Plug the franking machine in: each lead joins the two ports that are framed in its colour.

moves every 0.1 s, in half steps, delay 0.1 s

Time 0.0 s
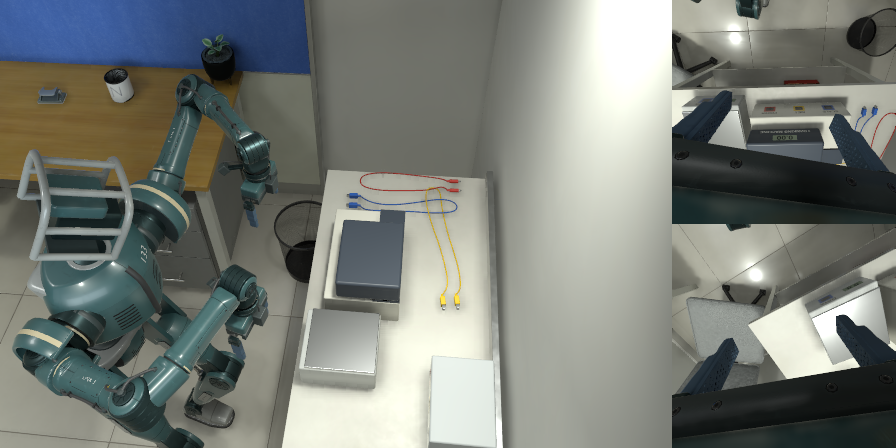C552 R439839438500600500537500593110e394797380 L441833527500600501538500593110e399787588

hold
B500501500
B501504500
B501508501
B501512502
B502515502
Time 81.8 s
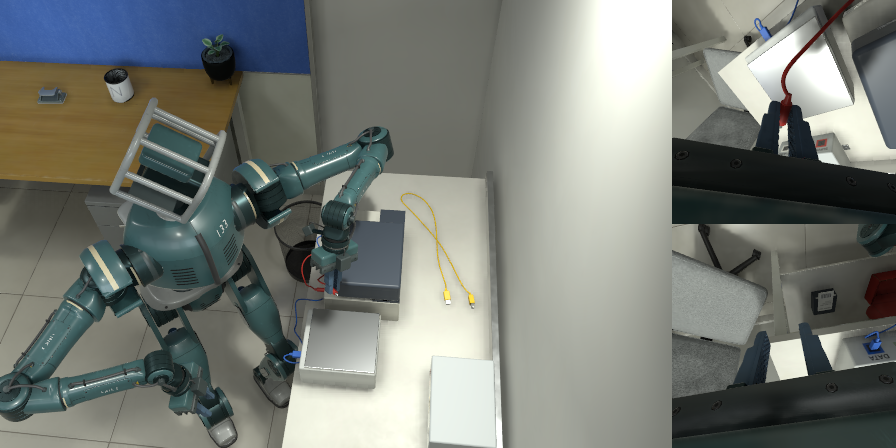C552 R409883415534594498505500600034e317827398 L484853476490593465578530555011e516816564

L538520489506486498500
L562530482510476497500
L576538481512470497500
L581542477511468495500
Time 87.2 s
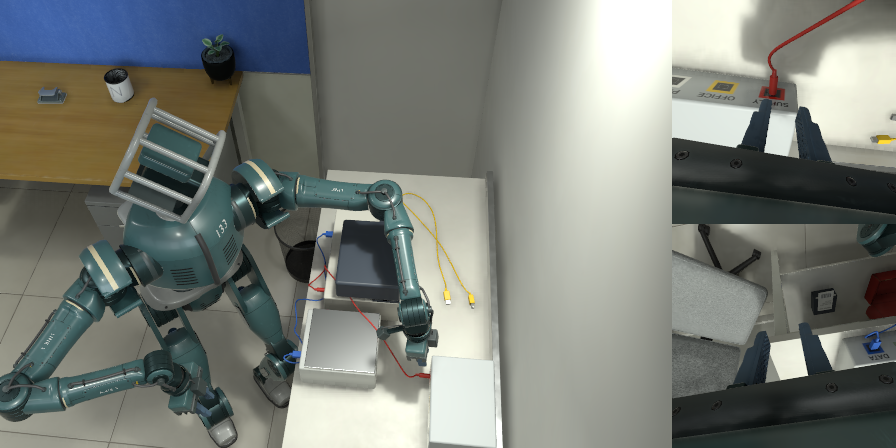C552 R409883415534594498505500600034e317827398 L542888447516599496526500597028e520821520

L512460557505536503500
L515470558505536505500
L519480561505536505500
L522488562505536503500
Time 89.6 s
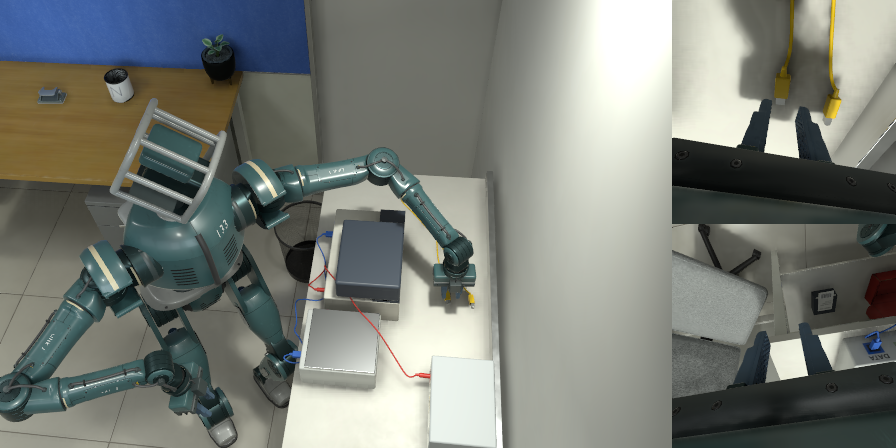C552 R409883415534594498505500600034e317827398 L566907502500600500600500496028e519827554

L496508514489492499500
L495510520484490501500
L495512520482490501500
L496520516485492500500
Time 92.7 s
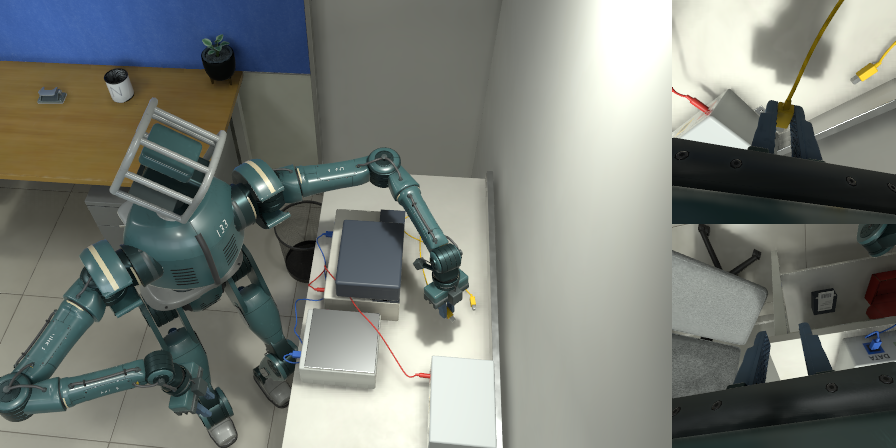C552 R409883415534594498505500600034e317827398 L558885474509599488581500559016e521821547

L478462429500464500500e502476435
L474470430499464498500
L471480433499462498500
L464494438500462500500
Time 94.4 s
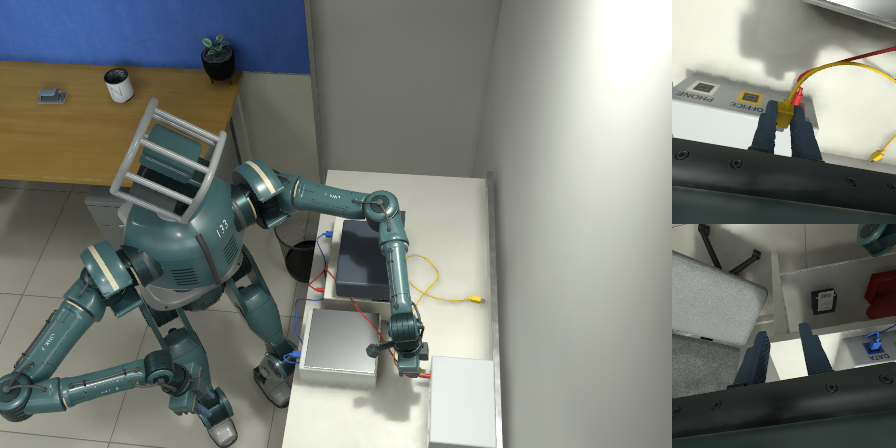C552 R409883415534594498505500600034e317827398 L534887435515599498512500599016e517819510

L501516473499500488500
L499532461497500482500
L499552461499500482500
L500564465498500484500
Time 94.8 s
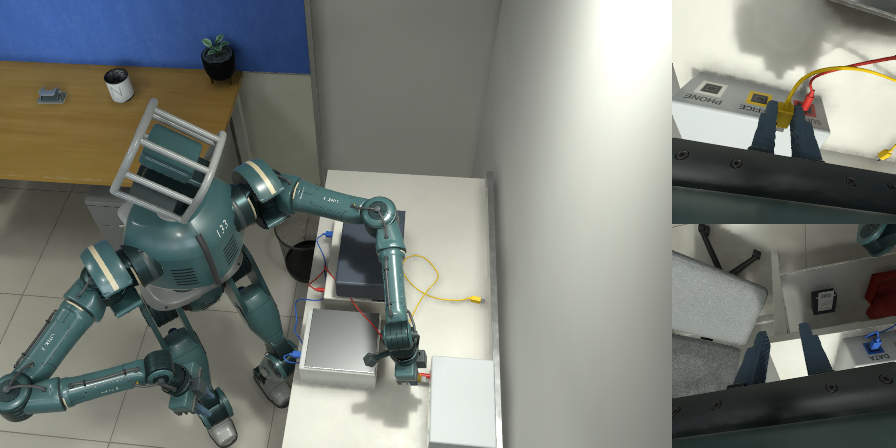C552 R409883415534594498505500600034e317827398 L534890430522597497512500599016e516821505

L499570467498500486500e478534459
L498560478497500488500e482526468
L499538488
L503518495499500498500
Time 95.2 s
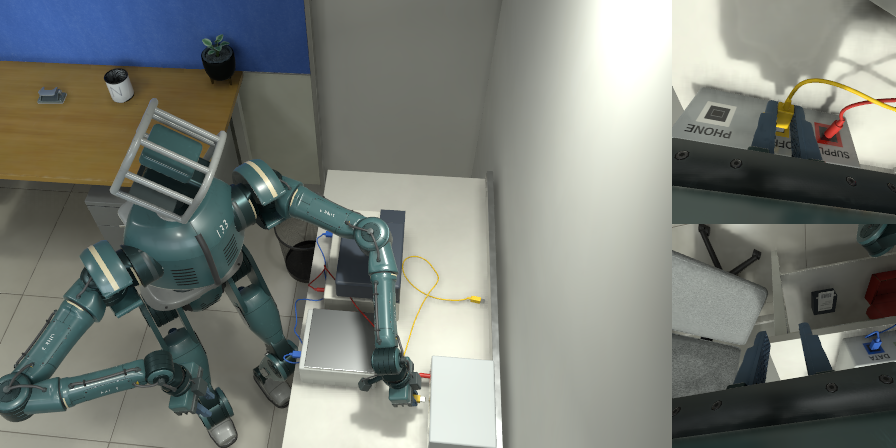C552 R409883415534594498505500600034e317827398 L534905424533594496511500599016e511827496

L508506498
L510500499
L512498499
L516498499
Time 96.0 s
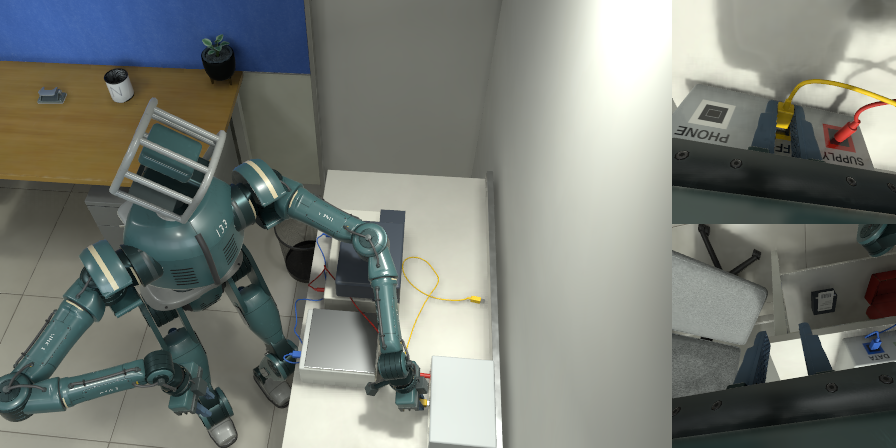C552 R409883415534594498505500600034e317827398 L538907423532595496511500599016e510830494

hold
hold
L522500498
L524500497
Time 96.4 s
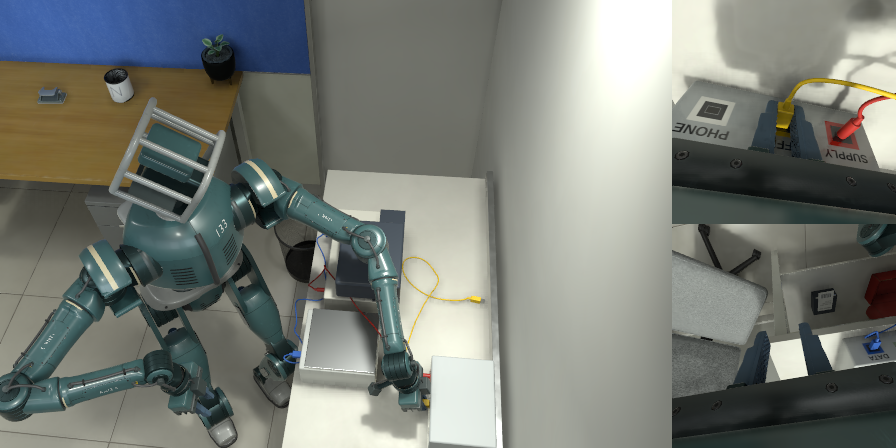C552 R408883415534594498505500600034e317827398 L540907422532595497512499599016e509831493

hold
L526500497
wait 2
L518500497
L510500499
L502500499
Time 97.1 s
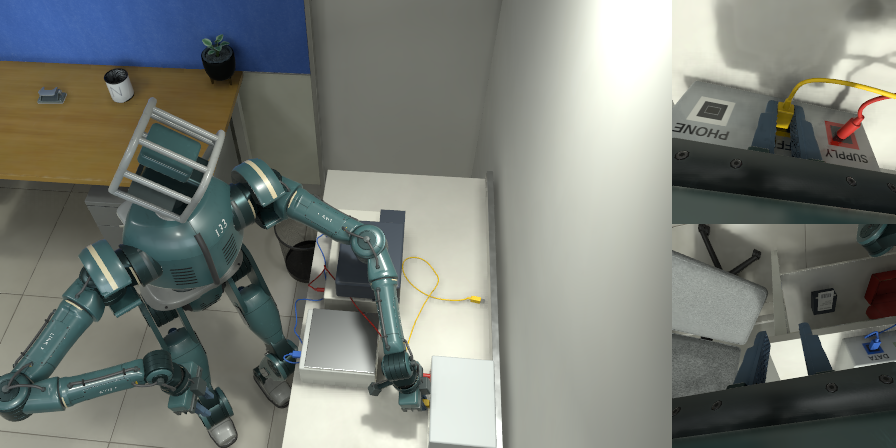C552 R408883415534594498505500600034e317827398 L540907422532595497512499599016e509831493

L496498501
hold
L496498501
hold
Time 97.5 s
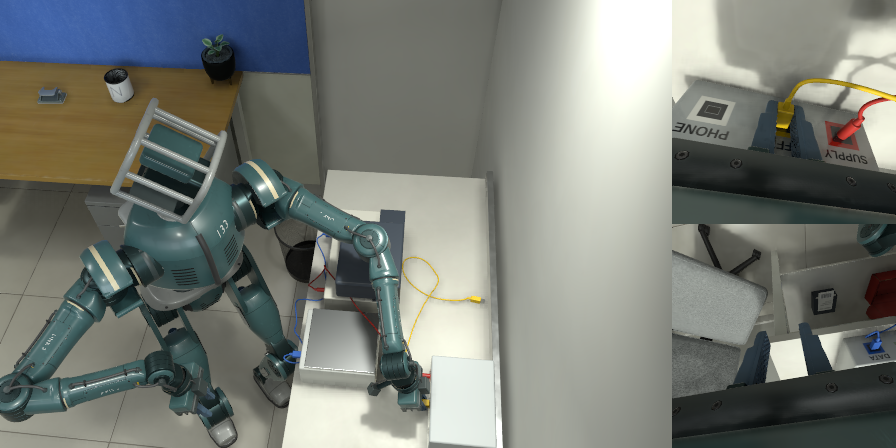C552 R409883415534594498505500600034e317827398 L540907422533594496512500599016e510830494

hold
L498498501500500500514
L498494501
L492476500
L487452504
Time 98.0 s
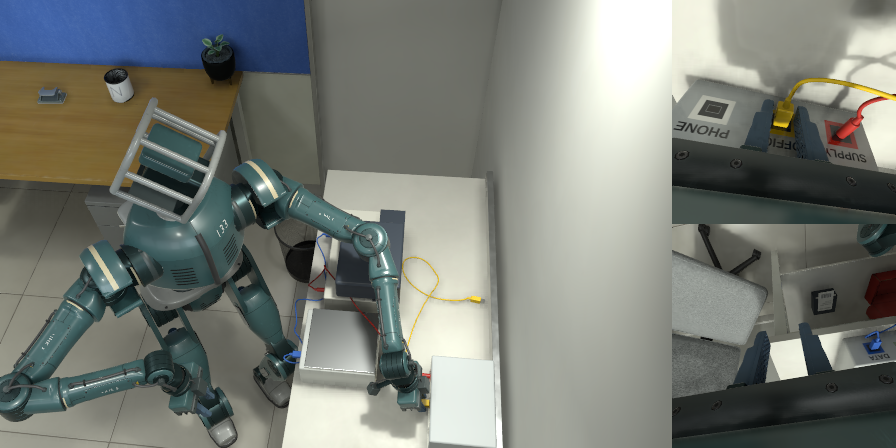C552 R409883415534594498505500600034e317827398 L539906422533594496512500599029e510830494

Re500502500 L487426512e515452523
L494412524501502502500e518440534
L510412543501504504500e524448549
L527424557503506503500
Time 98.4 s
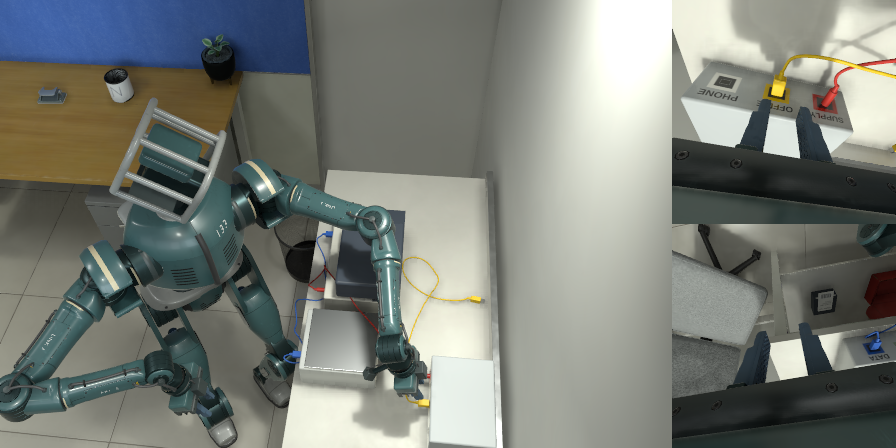C552 R409883415534594498505500600034e317827398 L537889426533594495513500599030e513821499

L541444571502506506500
L552468579502506506500
L561490582502506506500
L563506582501506504500
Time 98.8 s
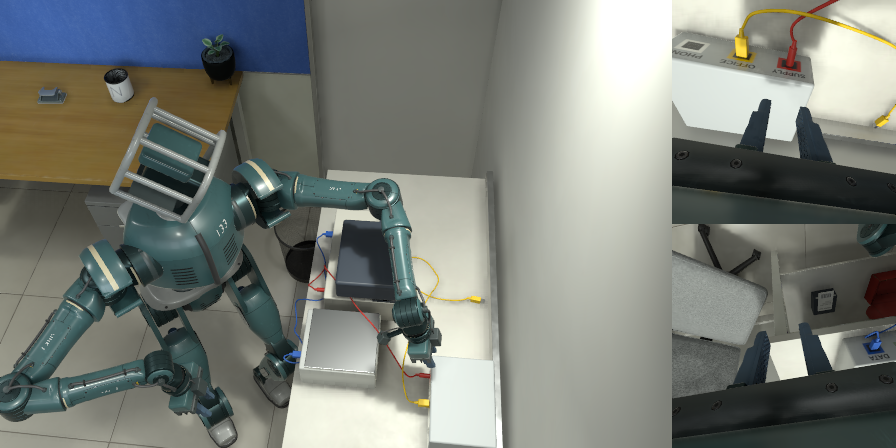C552 R409883415534594498505500600034e317827398 L547879442529596495518500598030e519815516

L563514582503506503500e510506566
L565514581503506503500e505504563
L565512581501506504500e504510559
L565514581502506506500e502512551
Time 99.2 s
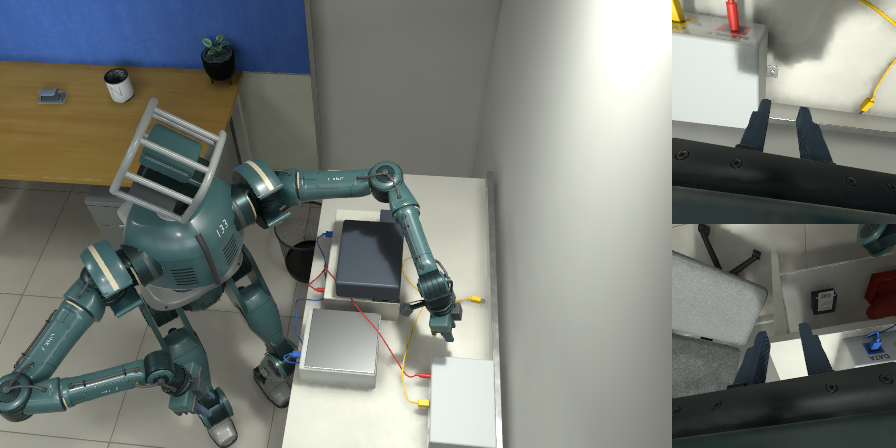C552 R409883415534594498505500600034e317827398 L561881460526596494522500597030e521817531

L563518582502506506500e501512546
L563526582501506504500
L560536579501506504500
L557542575503506503500
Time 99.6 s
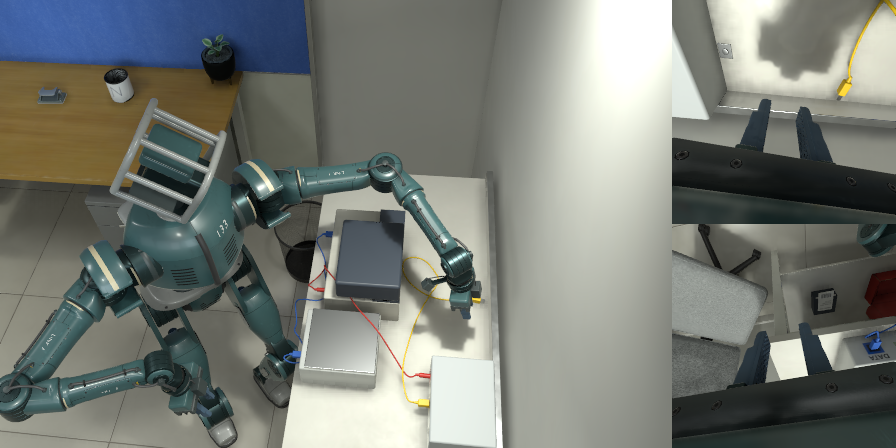C552 R409883415534594498505500600034e317827398 L574886479522597494527500596030e521820542

L554552572503506503500
L550558567501506504500
L546560560501506504500
L540554553501504502500
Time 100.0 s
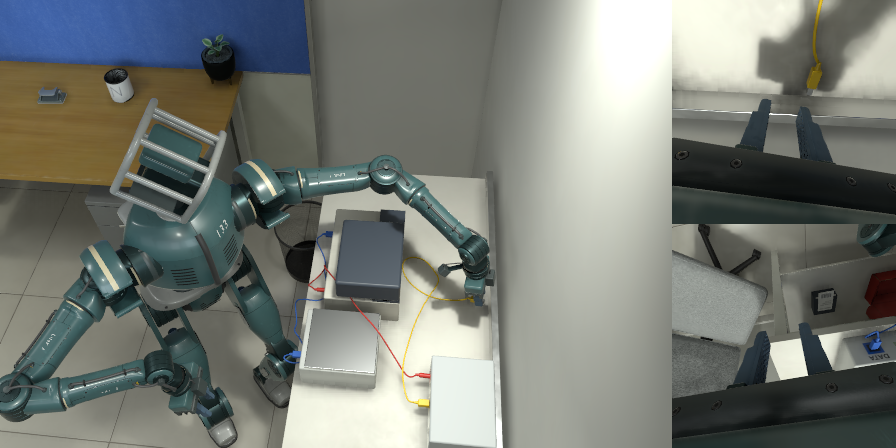C552 R409883415534594498505500600034e317827398 L586898494518598494531500595030e521825545

L529540537501504502500
L519526524
L509512510
hold
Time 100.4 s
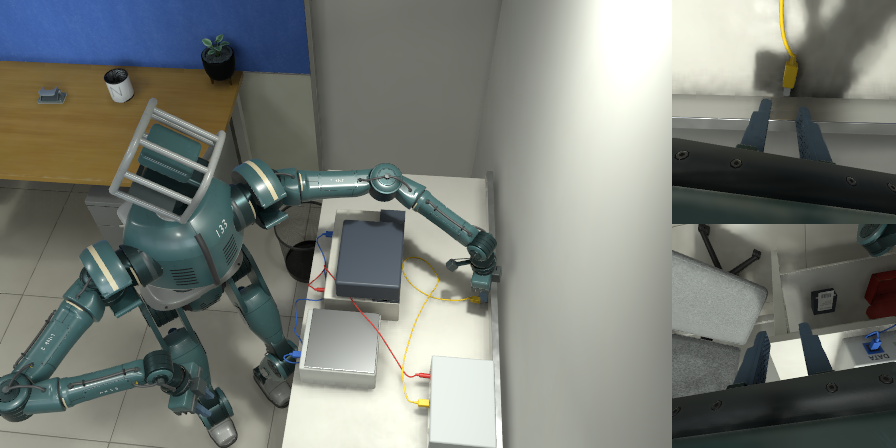C552 R408883415534594498505500600034e317827398 L591905500517598493534501594029e521830543

hold
L500506508
L494504510e500490515
L490508507502492499500
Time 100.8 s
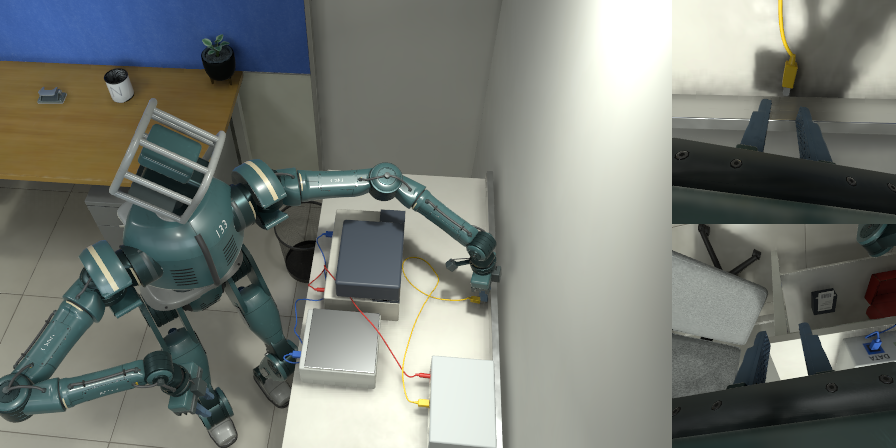C552 R409883415534594498505500600034e317827398 L591905501517598493534501594029e521830543

L487512504502486501500
L493508498500490500500
L497502497
hold
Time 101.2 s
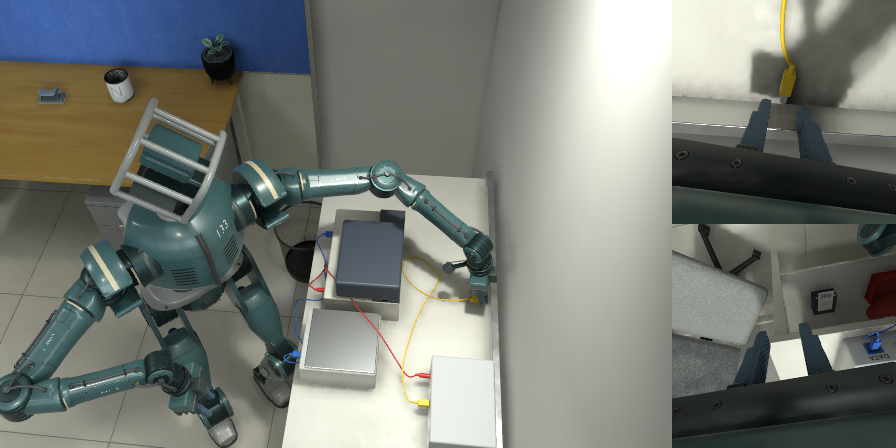C552 R409883415534594498505500600034e317827398 L589907501518598495527500596030e521829545

hold
L500514500
L500528500
L499532498
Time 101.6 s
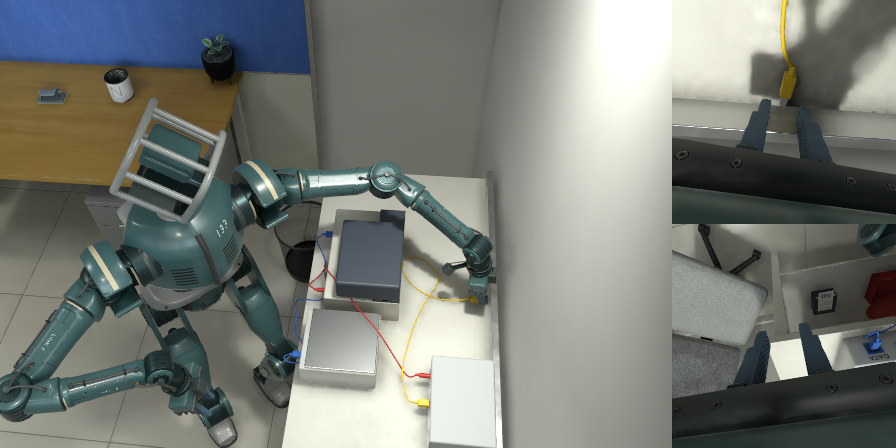C552 R409883415534594498505500600034e317827398 L589909501518598495527500596030e521829545

L499530498
L500526500
L500520500
L500510500
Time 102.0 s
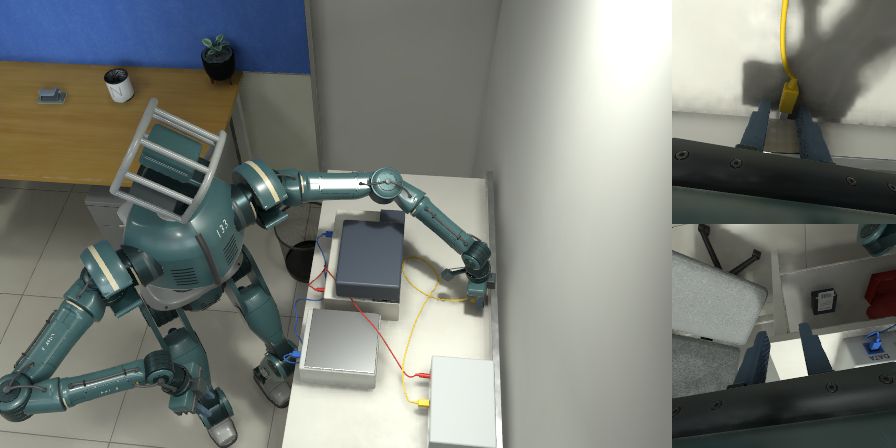C552 R409883415534594498505500600034e317827398 L589915501518598495527500596030e521832542

hold
hold
L500500500501498502470
hold
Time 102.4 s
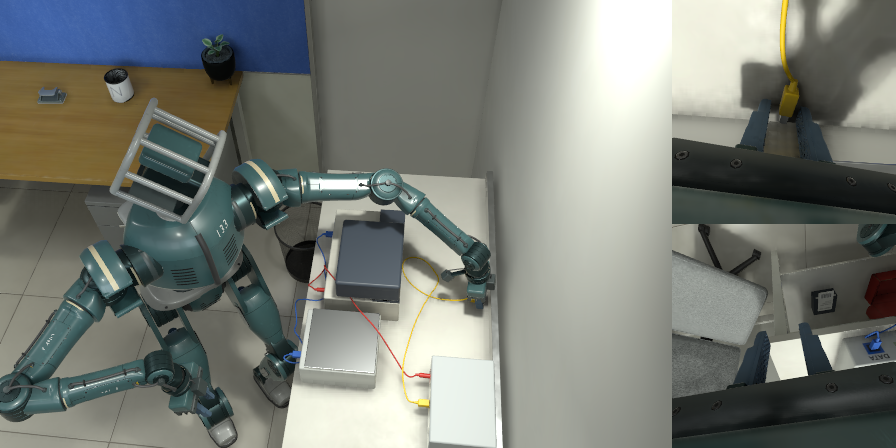C552 R409883415534594498505500600034e317827398 L589915501518598495527500596029e521833542

L500500500500500500500
hold
L500500500
hold
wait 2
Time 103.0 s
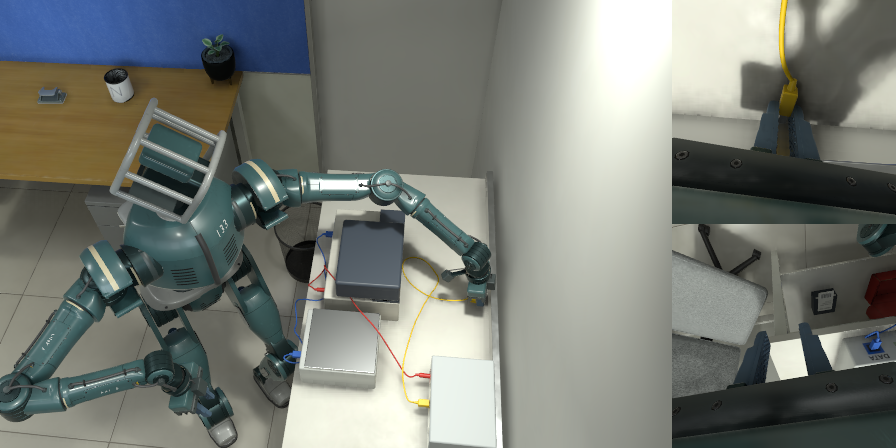C552 R409883415534594498505500600034e317827398 L589915501517598496527500596013e521833541

R523492508505504496500 L499478498
R548480515511510495500 L498454492498500501500
R573470523517514493500 L494438473495502504500
R592464530522516490500e579490471 L488432449489504505500
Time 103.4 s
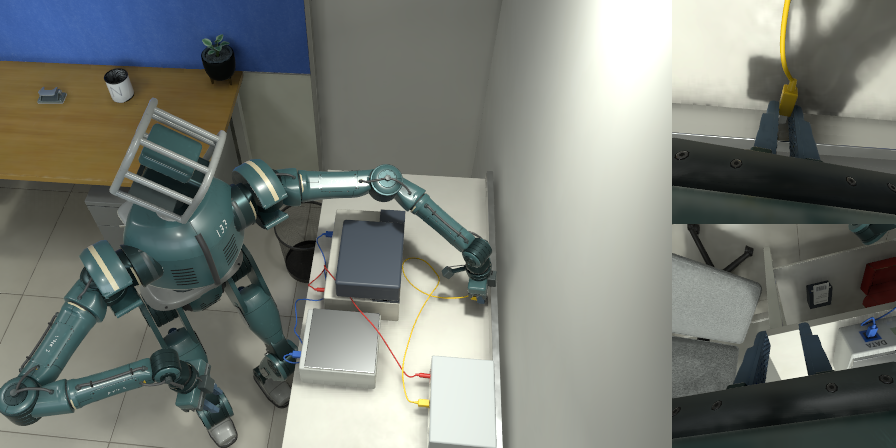C552 R416880417536593502510494599034e322827396 L588909500517598494527501596013e521831543

R599462532523518487500 L480436429486506508500e504476484
R599460532523520487500 L476444417484508509500e501478475
R598460530523520487500 L471444413484508509500e502482472
R600462530523518487500 L464444419482508511500e500486479
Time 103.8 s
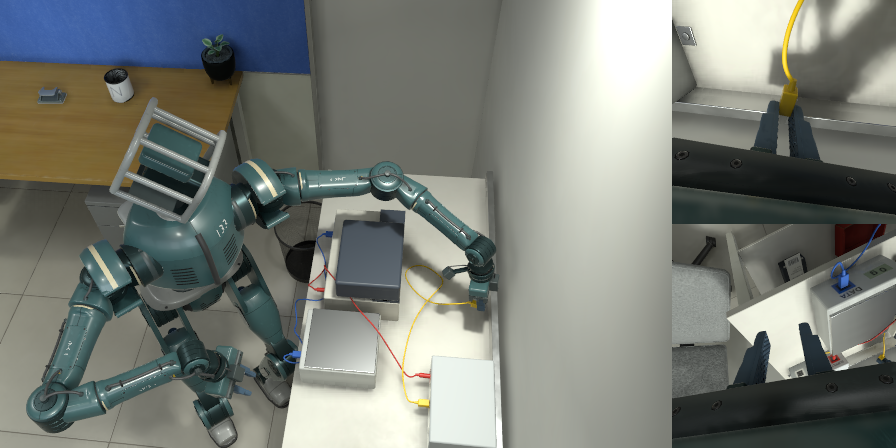C552 R437872425545588513522475594034e340825391 L584895484511598483532513594013e522826541

R601460532521518488500 L454438428480508512500e499480496
R601458532521520488500 L445434439480508510500e500482515
R598458530523520485500 L437430454482508509500e498486530
R598460530523518485500 L430430466482508511500e494482539
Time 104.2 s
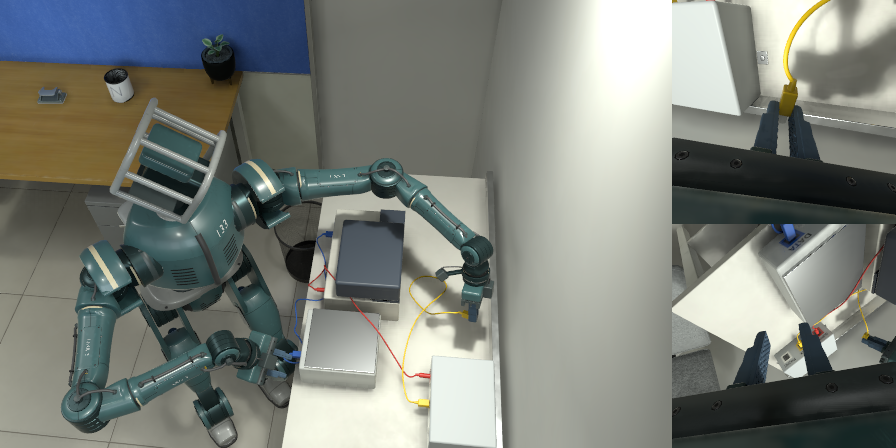C552 R459863432555581520532457584034e358825391 L573881469502595469536528589013e522822540

R598460530523518487500 L423432472482508511500
R600458530523520487500 L420438473482508511500
R599458528521520488500 L415444470482508511500
R598462528521518488500 L409454466482508511500
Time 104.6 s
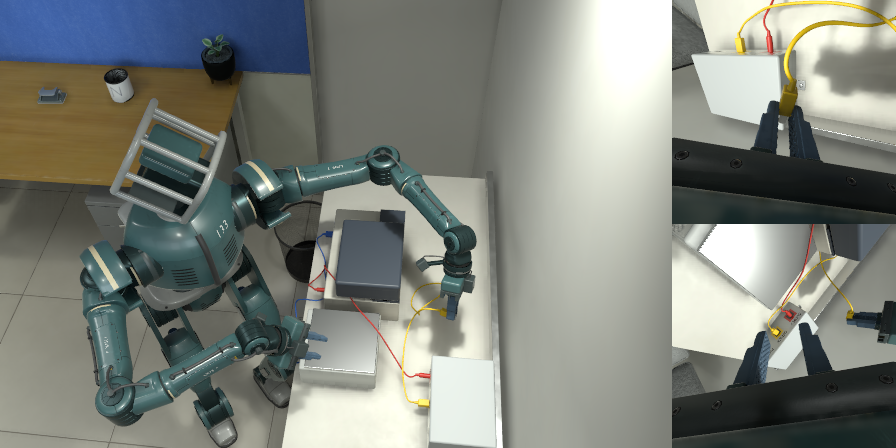C552 R481853439565571526539439569034e375826394 L556866462493590457538543582013e521819548

R593470526520516488500 L408464462480508510500
R583480522516514489500e561500531 L406472460480508510500
R559496517509510493500 L403480459482508511500
R534510511503504497500 L405486458484508511500
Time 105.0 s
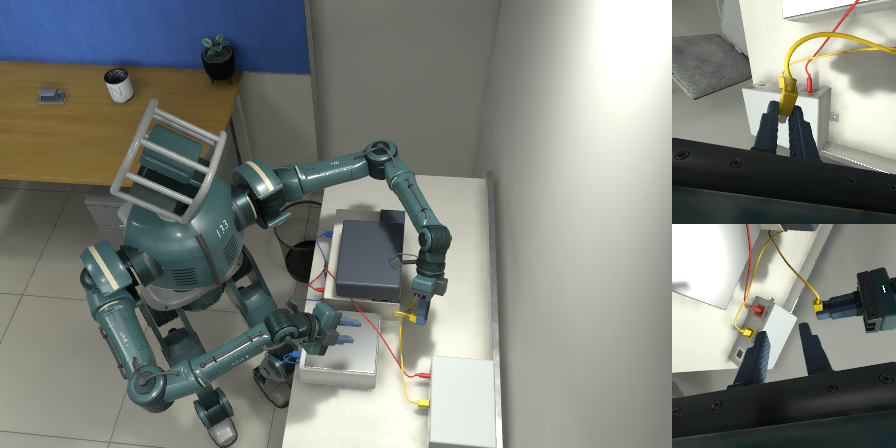C552 R500848445573563528541428556034e390827401 L536859454484582445539556573013e519820554

R516512504 L411488459484508509500e500498500
L421488464486508508500e500494500
R499500498 L443490475490506507500
L465496485493504504500
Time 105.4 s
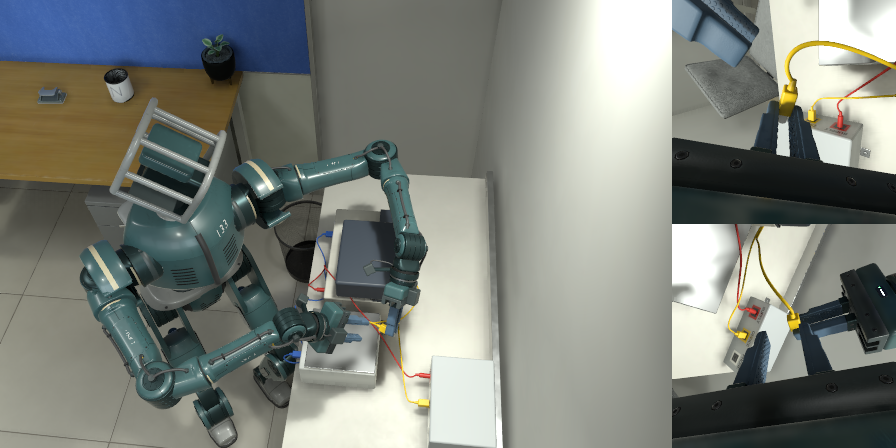C552 R503849446574562527541427555034e394827403 L517856445476574438539566564013e519819554

L483498492
hold
L500500500
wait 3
R515510502
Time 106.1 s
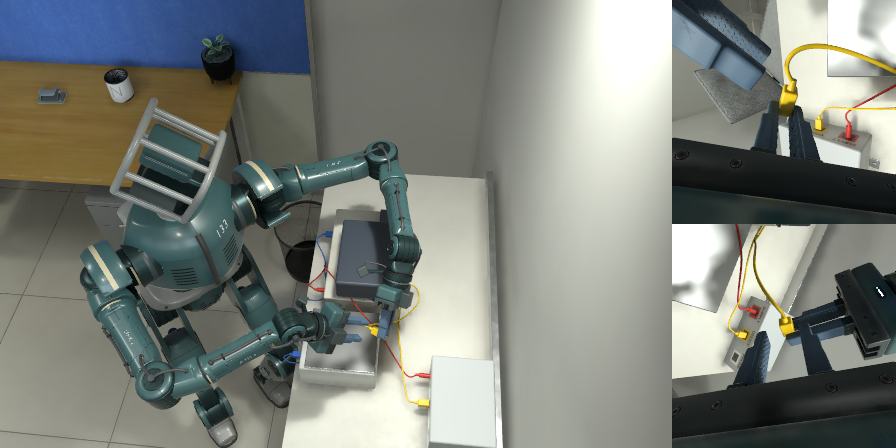C552 R503849446574562527541427555034e394828403 L514856444474573436539568562013e520820553

R531518506502498499500
R538524508
R534524509
R526520509
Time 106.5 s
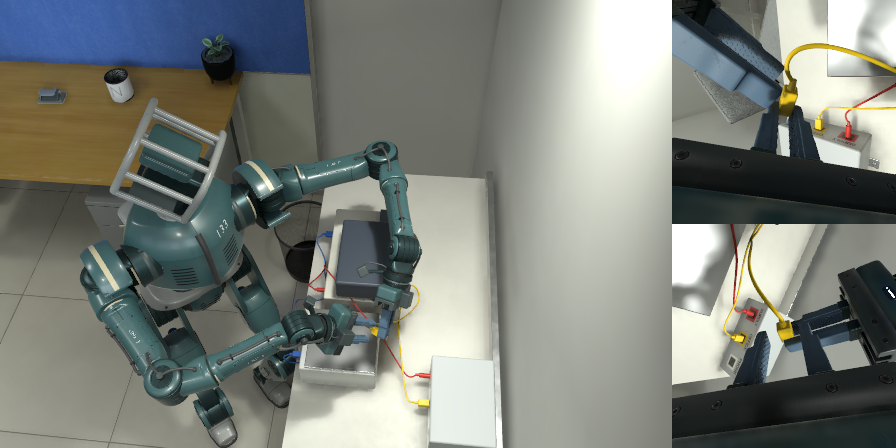C552 R509853447573562529540427554034e398830406 L514856444474573436539568562013e520820553

R521516507
hold
R504504499
R502502499500500500466
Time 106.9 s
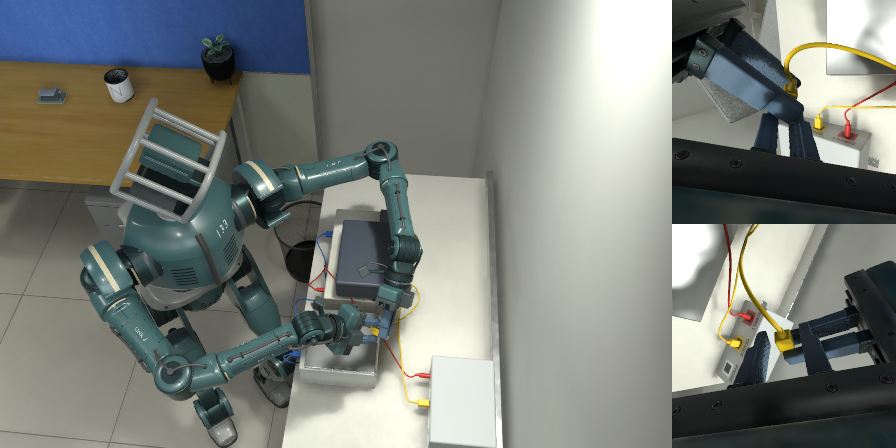C552 R513856448573561529540426555034e401832409 L515856444474573436539568562013e520820553

hold
R501504498500502500500
hold
hold
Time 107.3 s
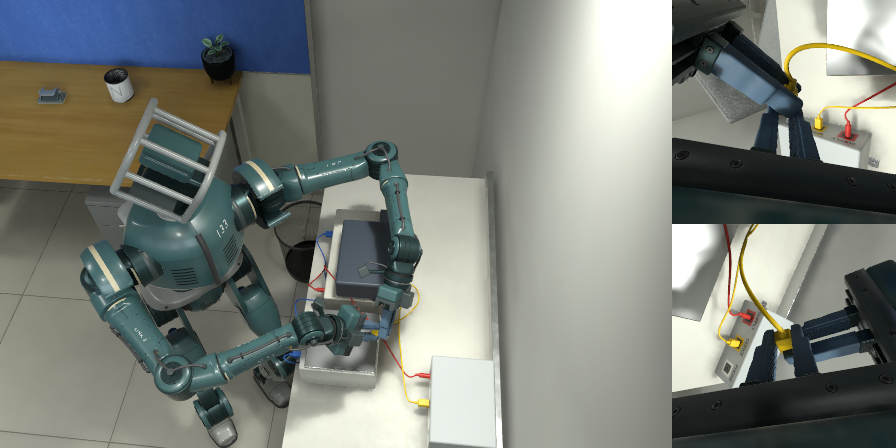C552 R513856448574561529540426554017e401832409 L515856444474573436539568562013e520820553

hold
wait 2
L496498499500500500515
hold
L498498499
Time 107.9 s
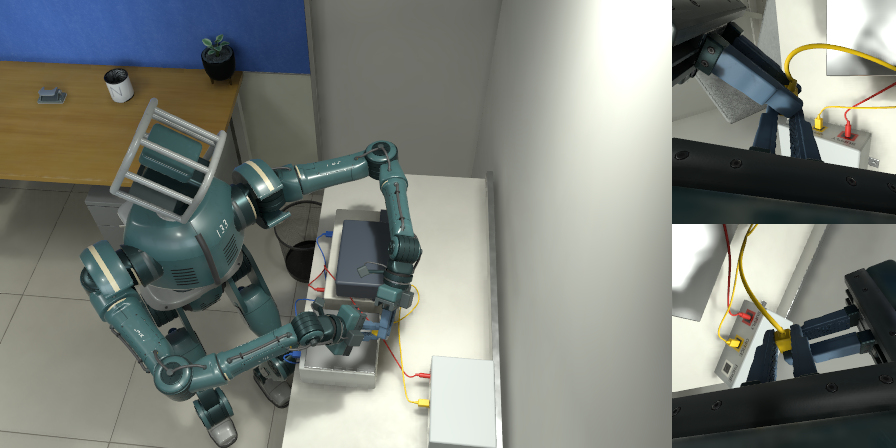C552 R513856448574561529540426554016e401832409 L514856444474573436540568562019e520820553

hold
L504494505
L506484515
R489504497497498503500 L509472524
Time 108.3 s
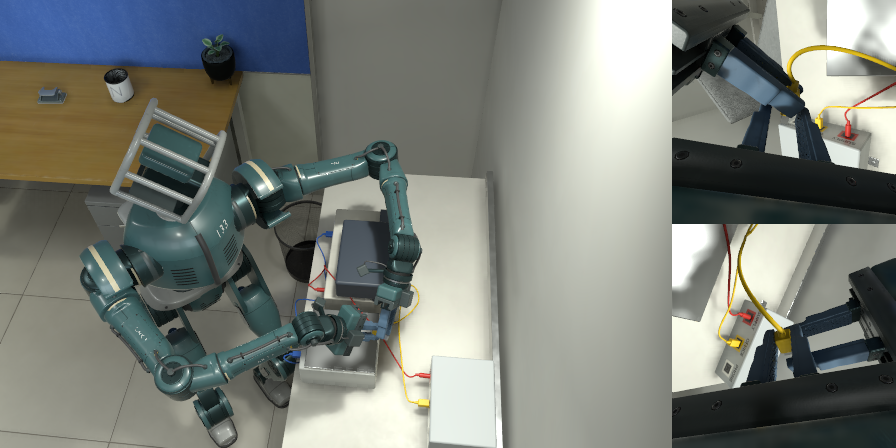C552 R513856448574561528540426554016e401832409 L514855445475573436539568562028e520819553

R471510492491496507500 L513464532
R446518484486492510500 L513466530
R423528478479488514500e453486466 L508476521
R411534473476488517500e446478463 L505486511
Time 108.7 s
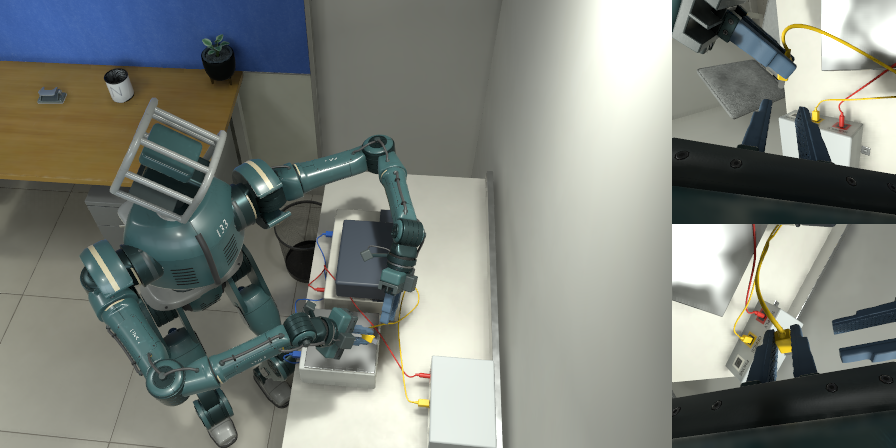C552 R504859445569567526541433562016e398831406 L517848451475573436539568562028e518819558

R407534474474488520500e447478467
R406534477474486520500e448478471
R404536477474486520500
R405536479474486520500
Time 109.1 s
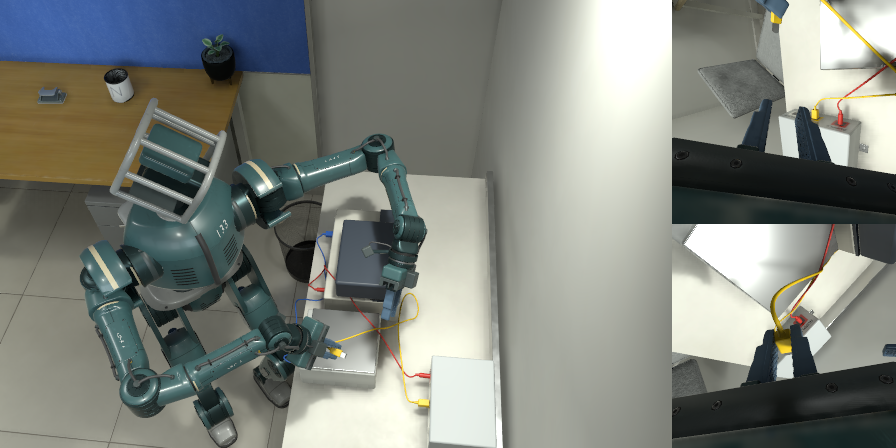C552 R484867440557580518542453577016e386827399 L517847452474573436539568562028e518819559

R405536481472486518500
R410536482474488518500 L500500500
R418532484478490517500
R436526487483492513500
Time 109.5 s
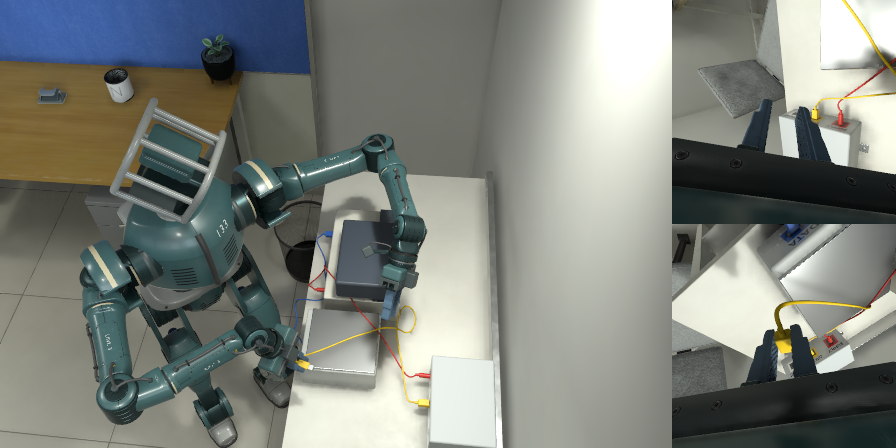C552 R464875436545589506539474588016e376824394 L517847452474573436539568562028e518819559

R456518492488494510500e482490495
R476510496493496506500e491486498
R491504498e498492501
Re500504500
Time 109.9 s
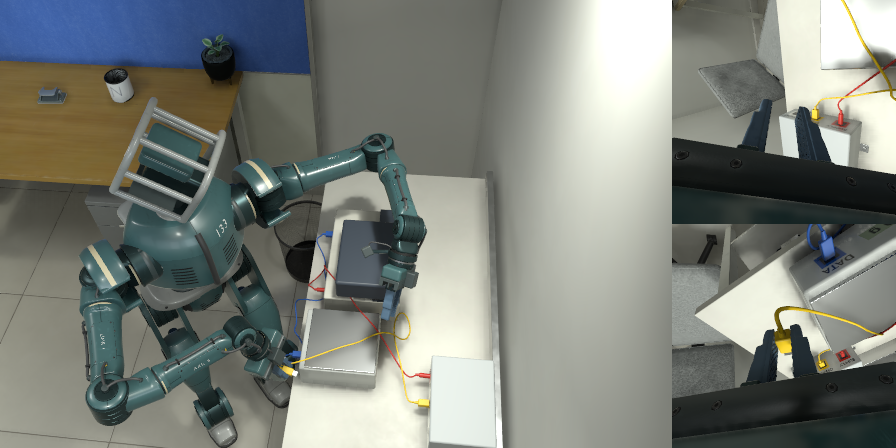C552 R456878434540592500537484592016e371821393 L517847452475573436540568562028e518819559

hold
hold
hold
hold
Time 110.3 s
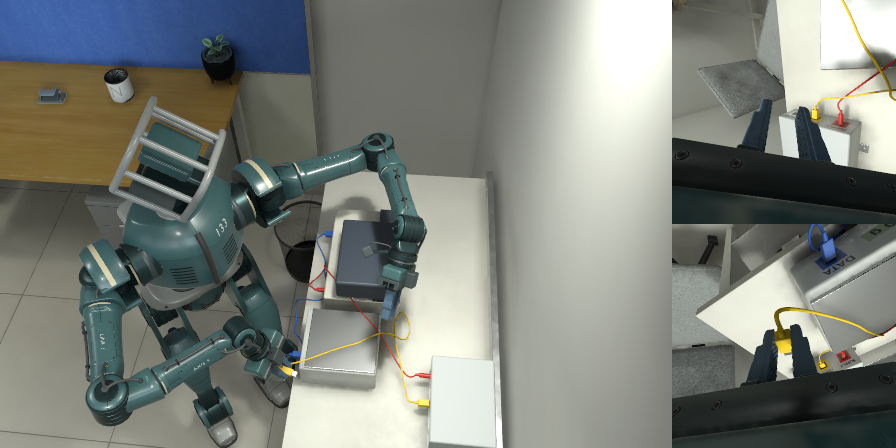C552 R456878434540592500537484591016e371822393 L517847452475573436539568562028e518818559

hold
hold
R501500502
hold
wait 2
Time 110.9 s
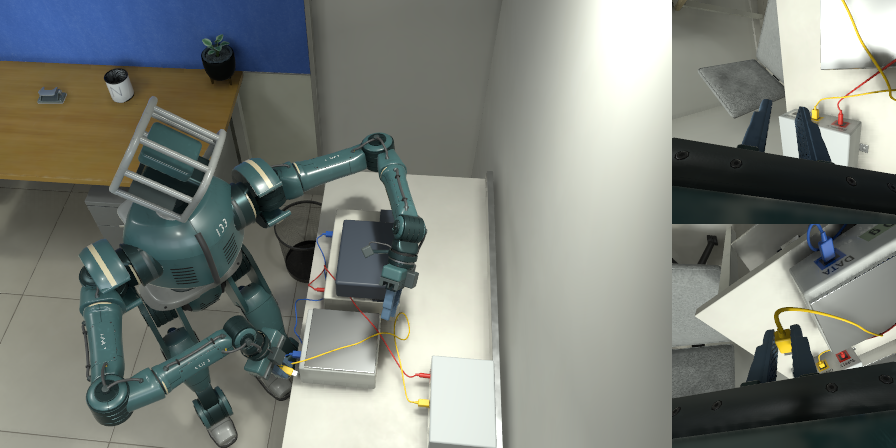C552 R456878434540592500537484591016e371822393 L517847452475573436539568562028e518818559

B497502504
B491506515
B482512531
B474518546
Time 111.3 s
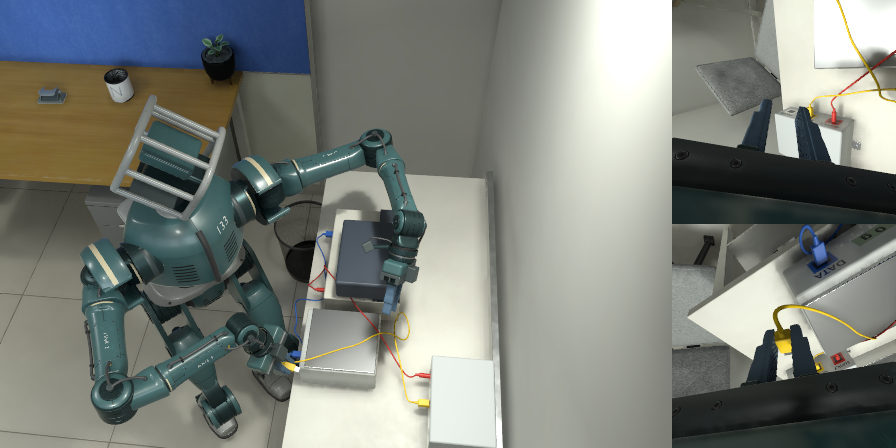C552 R458878439540592502534483593016e373822395 L519847458477573436538568563028e517818564

L500498506498498501500 B467523557
B462525565
B460526568
R498498501 B461525567
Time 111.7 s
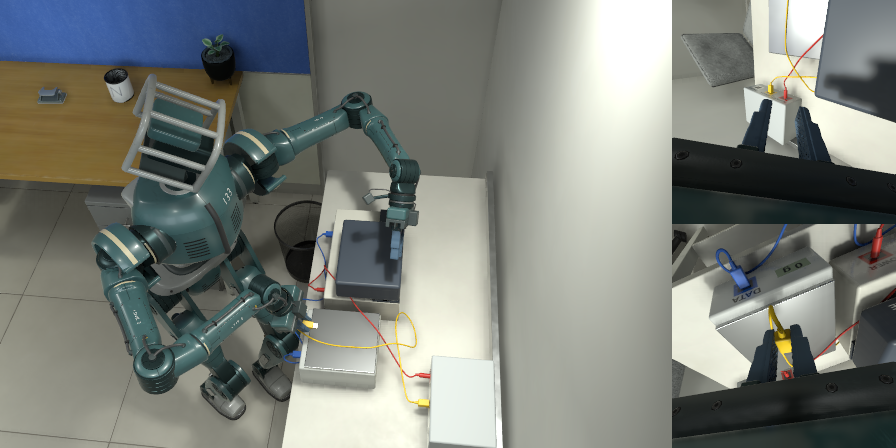C552 R469878471539592509517484597016e392822410 L525847501489572432525568569028e505818601

L499500498 B464523562
B470520553
B478516540
B486510525
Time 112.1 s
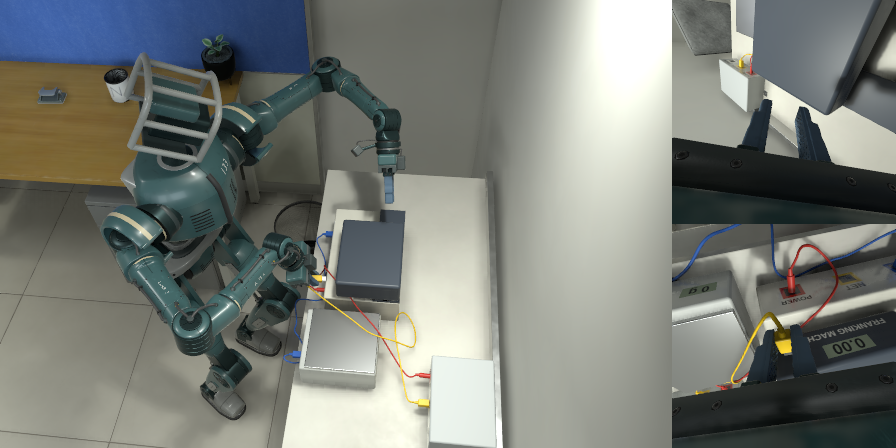C552 R473878503537592515499484599016e410822431 L523847543501572431512569572028e485818640

hold
hold
hold
hold
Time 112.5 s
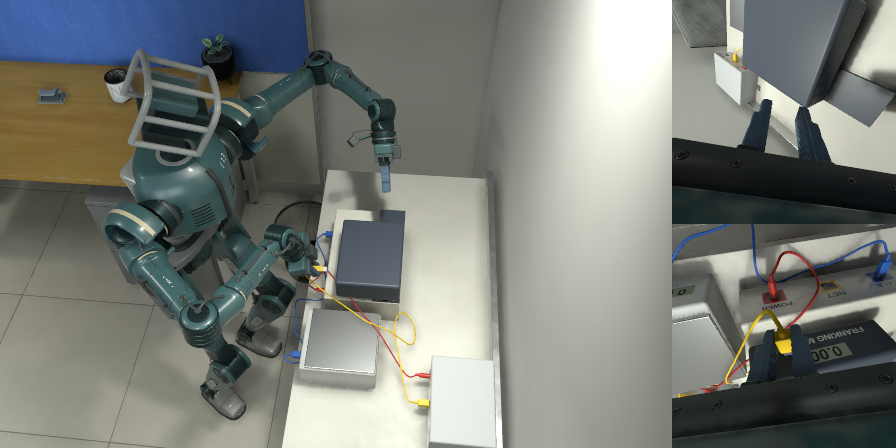C552 R473878508537592516496484599016e413822436 L522847549503572431510568572028e479818648

hold
hold
hold
R497504518498502499500
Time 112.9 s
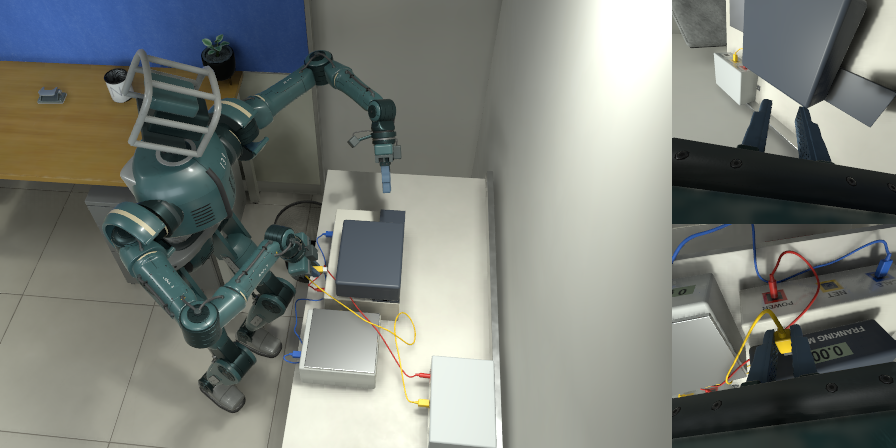C552 R473878508537592516496484599016e413822436 L523847549503573431510568572028e479818648

R494510537495506495500
R491516557490510494500
R487520572488512493500
R486522581487514491500
